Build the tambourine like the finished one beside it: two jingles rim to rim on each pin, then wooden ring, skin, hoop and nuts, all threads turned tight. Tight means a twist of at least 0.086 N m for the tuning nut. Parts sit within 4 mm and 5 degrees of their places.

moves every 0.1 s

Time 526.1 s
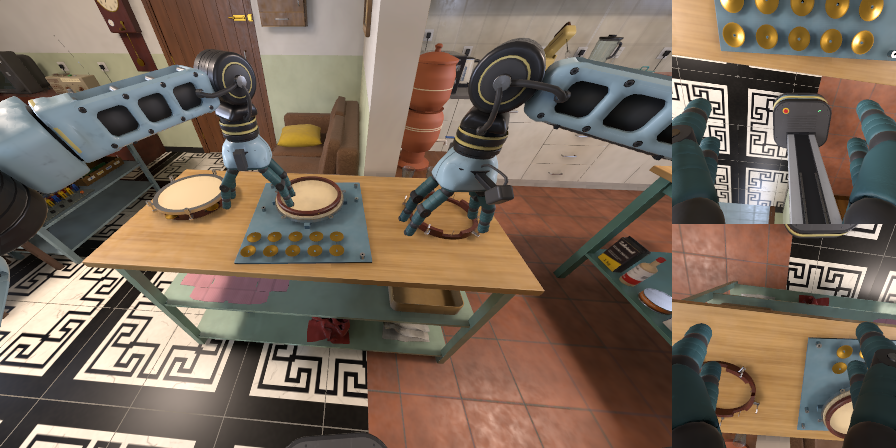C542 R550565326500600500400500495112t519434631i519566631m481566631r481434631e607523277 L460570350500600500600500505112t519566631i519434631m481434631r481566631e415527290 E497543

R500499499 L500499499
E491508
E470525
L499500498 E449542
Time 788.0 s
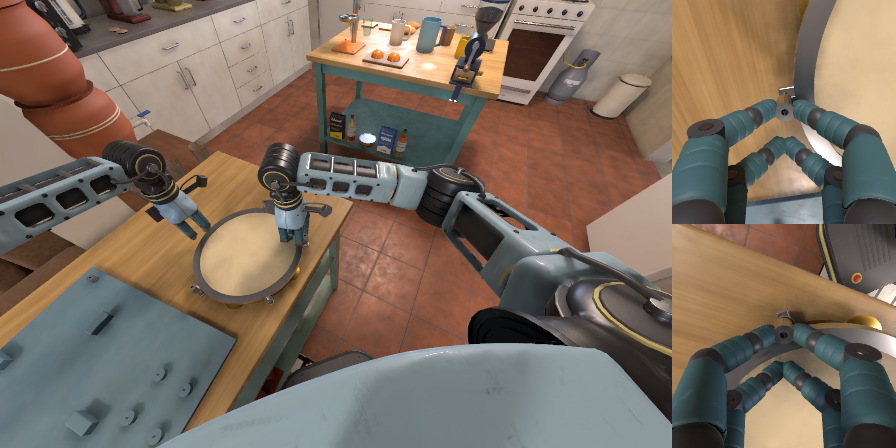C554 R477620330500600499486500401008t518488630i519512630m481504630r481495630e553573318 L411620335500600500579500439008t519513630i519488630m481496631r481506631e389548263 E482554

R501499499501502500500i498468480
Ri498468480
Ri498468480
Ri498468480
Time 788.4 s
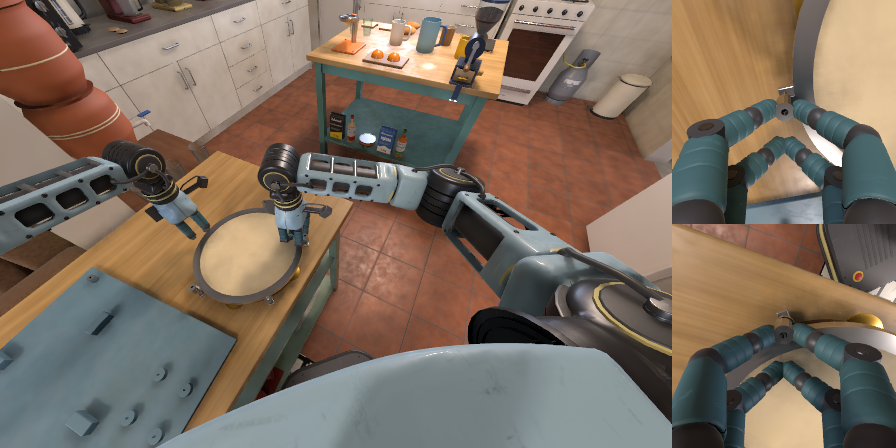C554 R477620330500600500484500401008t518488630i519512630m481504630r481495630e553573318 L411620335500600500577500437008t519513630i519488630m481496631r481506631e389548263 E482554

Ri498468480 L501499499500505500500
Ri498468480 L500499500500514500500
Ri498468480 L499499501500517500500
Ri498468479 L499499500500513500500t500481491i501532479
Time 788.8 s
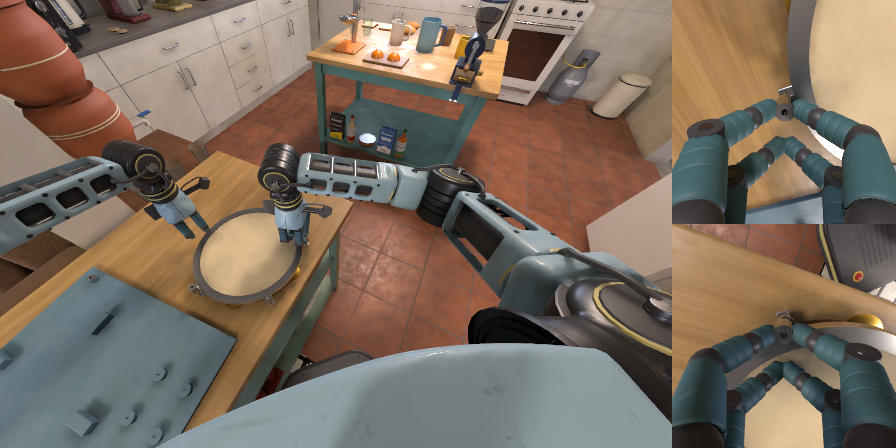C554 R477620330500600500485500401008t518488630i519512630m481504630r481495630e553573318 L411620335500600500570500429009t519513630i519488630m481496631r481506631e389549263 E482554

Ri498468479
Ri498468479
Ri498468479 L501499499
Ri498468479
Ri498468479 L501499499500502500500
Ri498468479 L501499500500507500500
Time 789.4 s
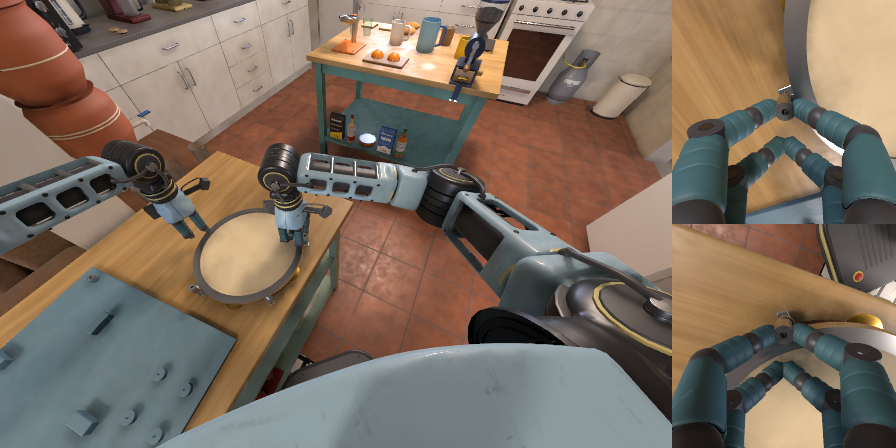C554 R477620330500600500485500401008t518488630i519512630m481504630r481495630e553573318 L410620335500600500566500425008t519513630i519488630m481496631r481506631e389549263 E482554

Ri498468479 L500499500500512500500
Ri498468479 L500499500500511500500
Ri498468479 L501499500500508500500
Ri498468479
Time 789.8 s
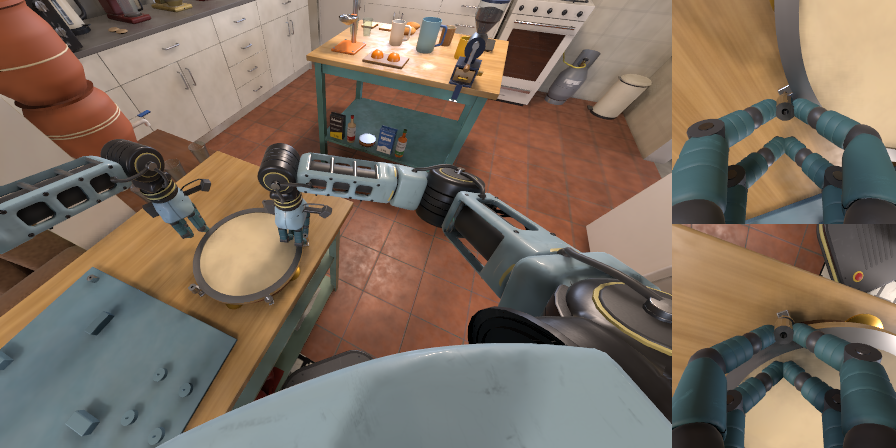C554 R477620330500600500485500401008t518488630i519512630m481504630r481495630e553573318 L410620336500600500558500418009t520513630i519488630m481496631r481506631e390549263 E482554

Ri498468479 L501499499
Ri497468479
Ri497468479
Rt501510496i498482492m500484491r500516491 Lt499490496i501517491m500518490r500482490
Rt500499500i500499500m500501500r500501500 Lt500499500i500499500m500499500r500499500
Rt500498500i500502500m500502500r500498500 Lt500502500i500498500m500498500r500502500
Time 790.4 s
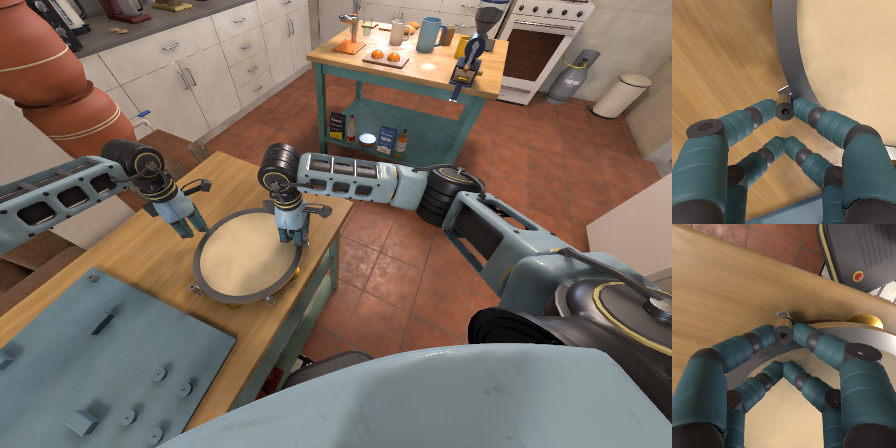C554 R477620330500600500485500401009t518487630i519513631m481505630r481494630e553573318 L410620336500600500557500418009t520513630i519488630m481496631r481506631e390549263 E482554

R501499500t500496500i500504500m500504500r500496500 Lt500504500i500496500m500496500r500504500
Rt500490500i500510500m500515500r500486500 Lt500511500i500491500m500486499r500515499
Rt501489500i500512499m500515500r500486500 Lt499512501i500489500m500484500r500515500
Rt501495500i500506500r500488500 Lt499506501i500494501r500512500
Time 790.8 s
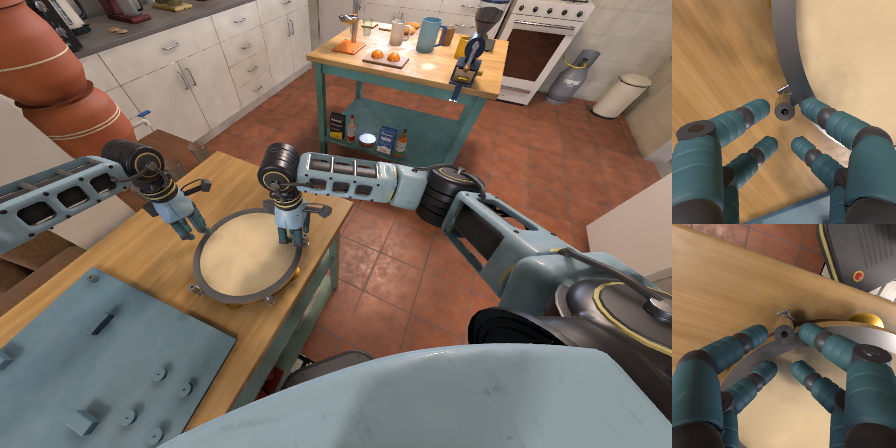C554 R477620330500600500484500401028t518478630i519522631m481516631r481483631e553573318 L410620336500600500557500417028t519523631i519479631m481484631r481517631e390549263 E482554

Rm500506500 Lt499500500i500498500m500493500
R501499499m500503500 L501496499500499500500t500498500
R501498499 L501492499500498500500
R501495499 L499486497500491500500
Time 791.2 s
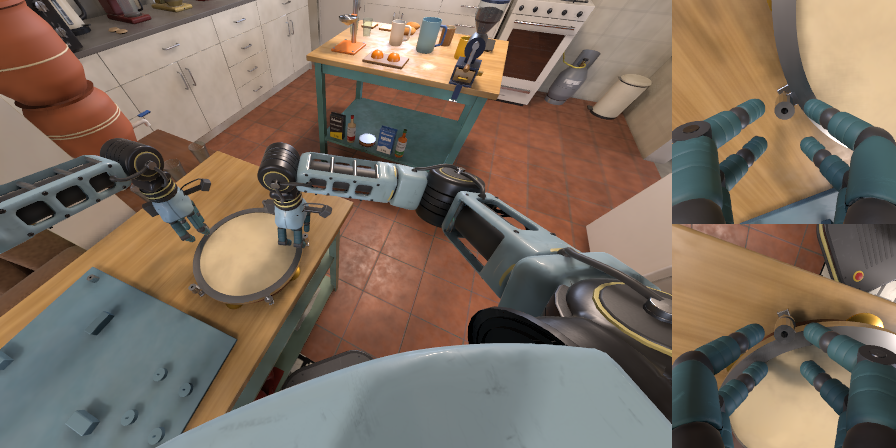C554 R477620330500600500484500401030t519477630i519524631m481522631r481477631e553573318 L410619336500600500557500418030t519523631i519477631m481477631r481523631e390549263 E482554

R502492499 L497481494500480500500
R504489500 L493481489500465500500
R508487502 L490485485500451500500
R514486504 L486491482500441500500
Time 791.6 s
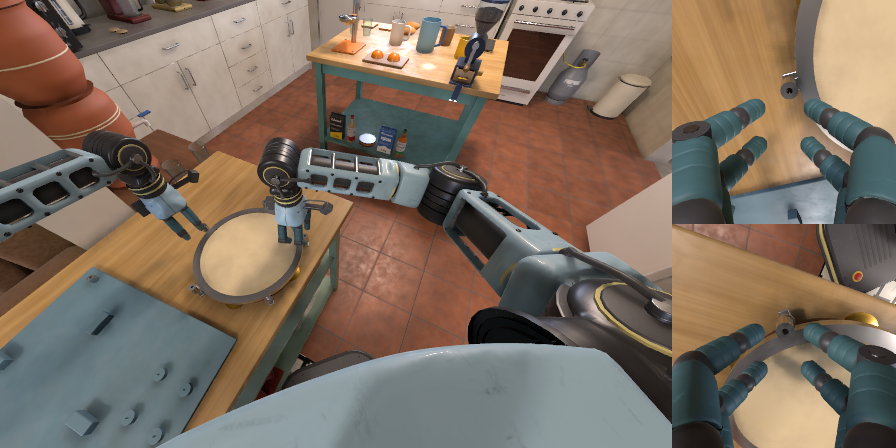C554 R478617330500600500484500401030t519477630i519523631m481523631r481477631e553572319 L408614333500600500580500440030t519523631i519477631m481477631r481523631e387547260 E482554

R521485506 L484495482500435500500e490494483
R527486509 L483498482500433500500
R534488511 L483499484499432500500
R538490512 L482499486499432500500
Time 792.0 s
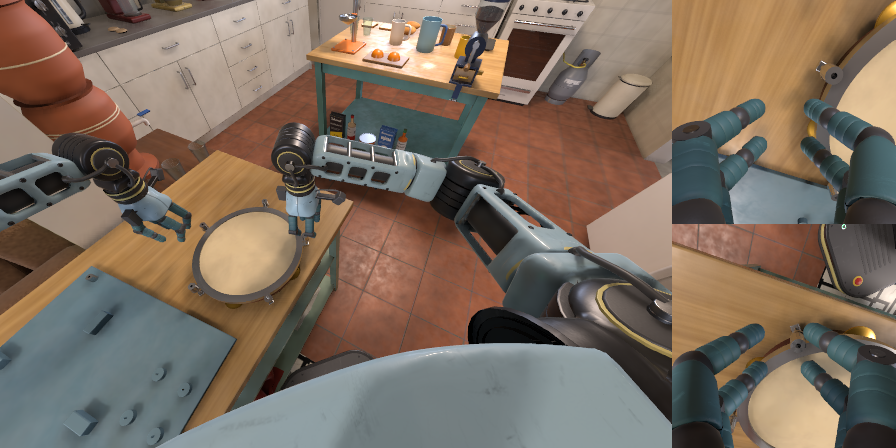C554 R486612333500600500484500401030t519477630i519523631m481523631r481477631e560570320 L402612328500600500600500510030t519523631i519477631m481477631r481523631e384544254 E482554

R541491513 L482499488499432500500
R541492513499500500500 L481499490500433500500
R542492513 L480499491500432501500
R542492513 L478499493500432501500e497498493
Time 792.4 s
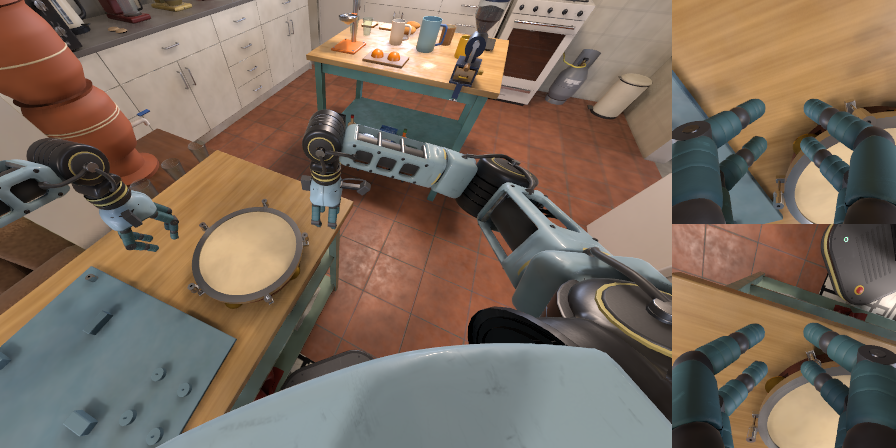C554 R499609337500600500484500401030t519477630i519523631m481523631r481477631e572568318 L396612325500600500566500575030t519523631i519477631m481477631r481523631e381544250 E482554

R542492513 L476500494500432501500e498497495
R542492514 L474499494500433500500
R542492514 L472500494500433500500
R542492514 L470499494500433500500
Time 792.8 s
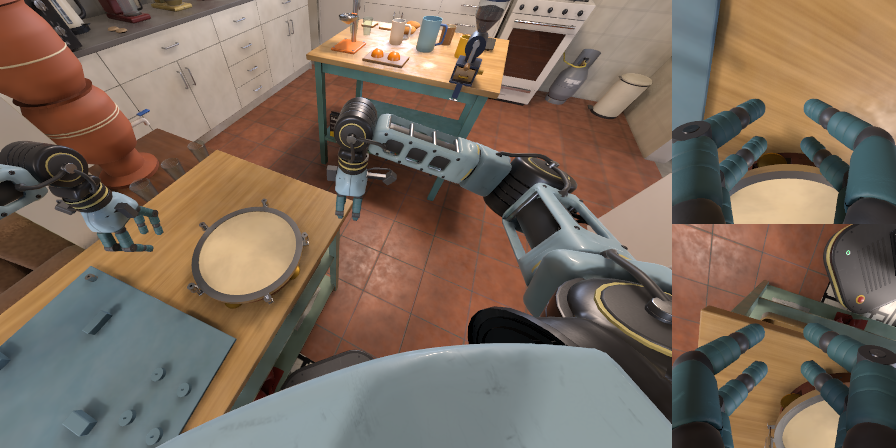C554 R512606342499600500484500401030t519477630i519523631m481523631r481477631e583566315 L387612323500600500496500600030t519523631i519477631m481477631r481523631e380543247 E482554

R542492513 L468500494500432500500
R542492513 L467499493500432500500
R542492513 L465499492500432501500
R542492513 L464499490500433501500e498500496
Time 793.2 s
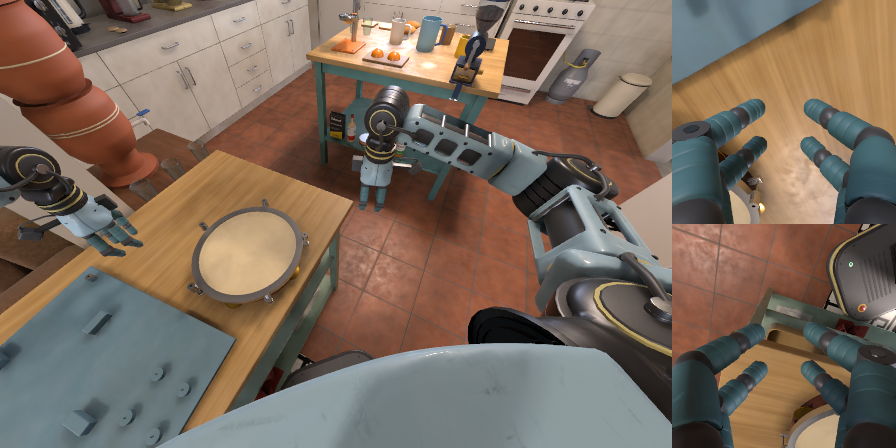C554 R526604346500600500484499401030t519477630i519523631m481523631r481477631e592563311 L376612321501600500428500569030t519523631i519477631m481477631r481523631e379544245 E482554

R542492514 L463499489500433501500e499497496
R542492514 L462499487500433500500
R542492513 L461500485500432500500
R542491513 L461499482500432500500
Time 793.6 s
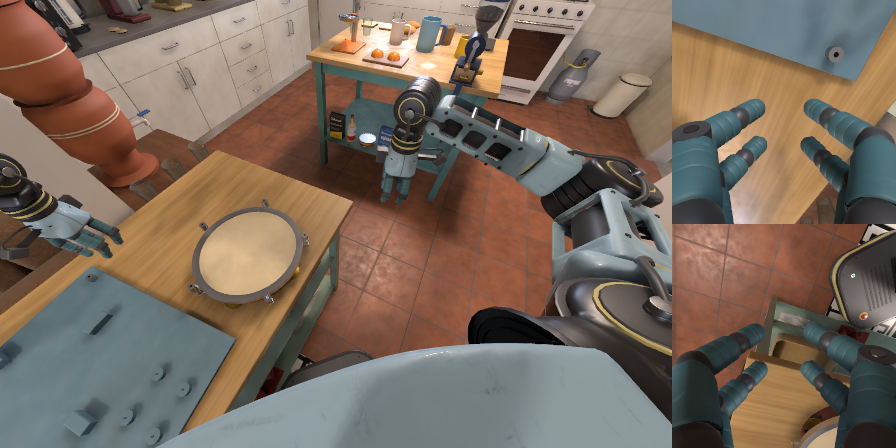C554 R537602350500600499484499401030t519477630i519523631m481523631r481477631e600560306 L366612319500600500401500510030t519523631i519477631m481477631r481523631e378544243 E482554

R542491513 L461500480500432501500
R541492513 L464503480500434501500
R540493513 L468507480500437500500
R536493511 L475514483500447500500
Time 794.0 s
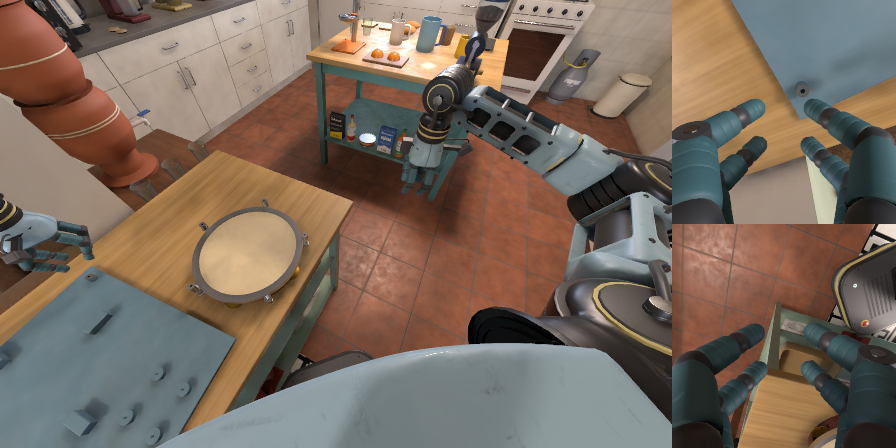C554 R552599355500600499484499401030t519477630i519523631m481523631r481477631e606558302 L352613312500600500426500432030t519523631i519477631m481477631r481523631e377545241 E482554

R530494509 L483520488500461500500
R523495507 L490523492500476501500
R517497505 L496520496
R511498503 L499514497
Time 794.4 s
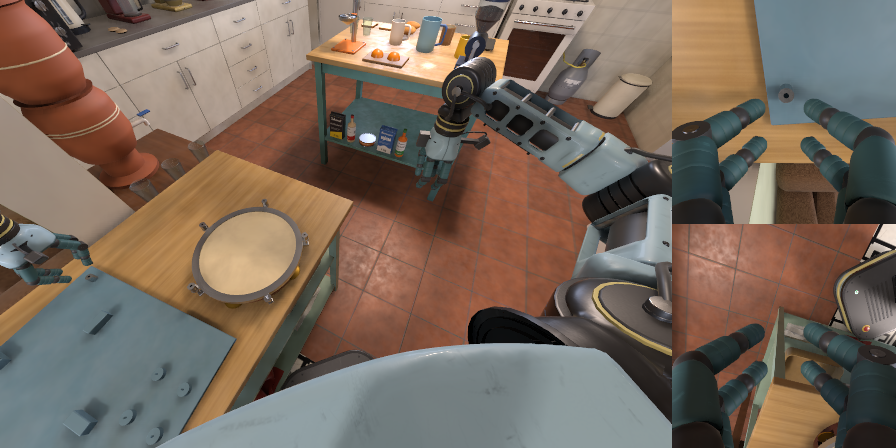C554 R561597358500600499484499401030t519477630i519523631m481523631r481477631e608556299 L347620309500600500454500411030t519523631i519477631m481477631r481523631e377548240 E482554

L500507499500499500500
hold
hold
L501500499
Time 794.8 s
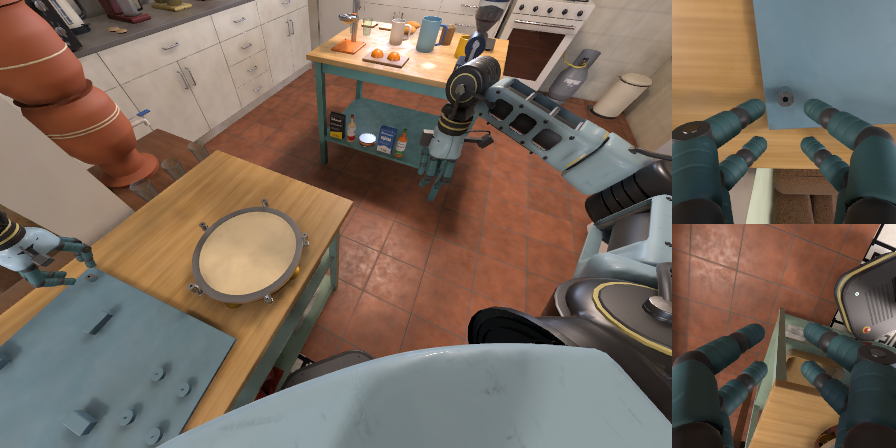C554 R562597359500600500484500401030t519477630i519523631m481523631r481477631e608556299 L347622309500600500455500411030t519523631i519477631m481477631r481523631e377548241 E482554

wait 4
R500499498
hold
hold
R500500499
hold
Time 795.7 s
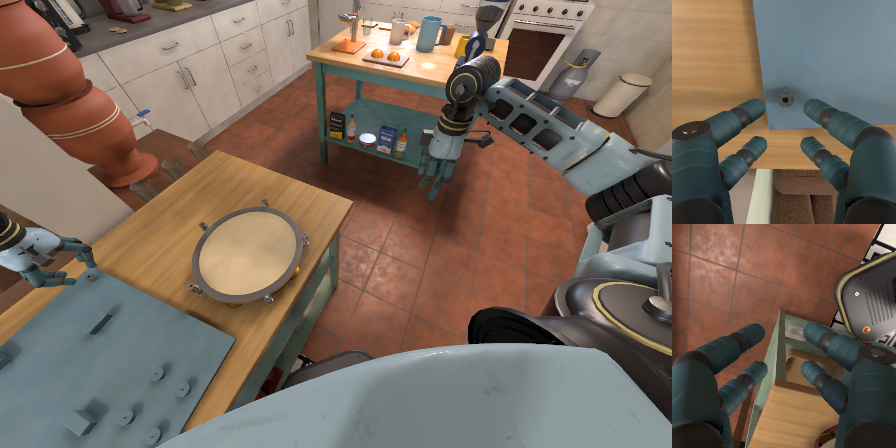C554 R562597358500600500484500401030t519477630i519523631m481523631r481477631e608556299 L347622309500600500455500411030t519523631i519477631m481477631r481523631e377548241 E482554

hold
L500505499
L499512499
L499517499
L499518499
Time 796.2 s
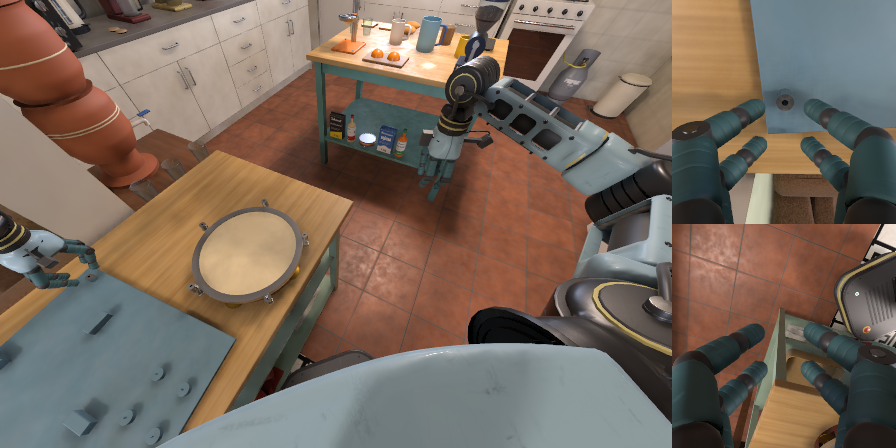C554 R562597358500600500484500401030t519477630i519523631m481523631r481477631e608556299 L346625309500600500455500411030t519523631i519477631m481477631r481523631e378550242 E482554

L500513499
hold
hold
L501500499
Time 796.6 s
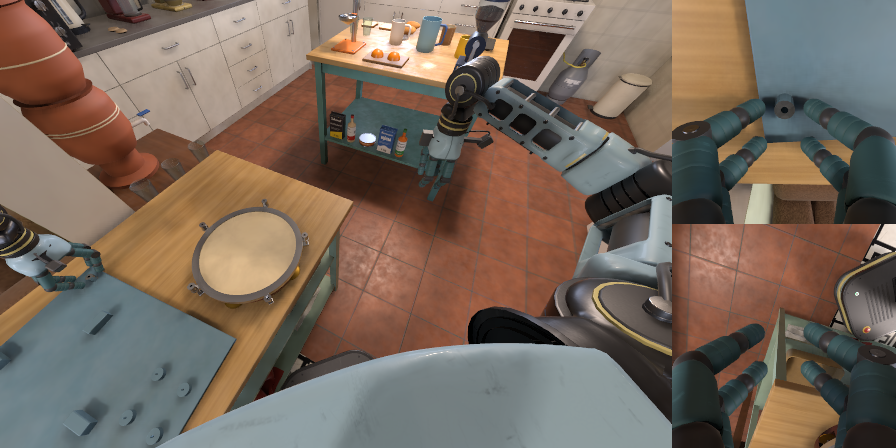C554 R562597358500600500484500401030t519477630i519523631m481523631r481477631e608556299 L346628309500600500455500411030t519523631i519477631m481477631r481523631e378551243 E482554

hold
hold
Lt500489500i500511500m500511500r500489500
Lt500495498i500508498m500509497r500491497
Lt500497500i500503500m500504500r500496500
